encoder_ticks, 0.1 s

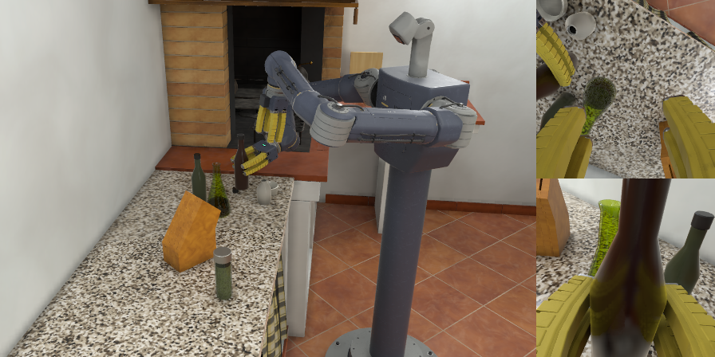R joints 54 65 -85 134 -2 -62 -73, 579 -251 150, 93 28 -25, 29 -96 1, 48. L joints 98 8 -77 99 -129 121 -123, 524 -89 321, 14 -10 -98, -11 99 -11, 63. Camera 1109 1441 932, -32 -85 -42, -93 36 0
2663,2784,1086,3568,2025,1342,1213,48,3164,2140,1174,3179,575,3420,652,63

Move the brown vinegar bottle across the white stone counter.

2647,2701,1091,3572,2058,1247,1208,38,3162,2140,1174,3181,574,3418,653,63
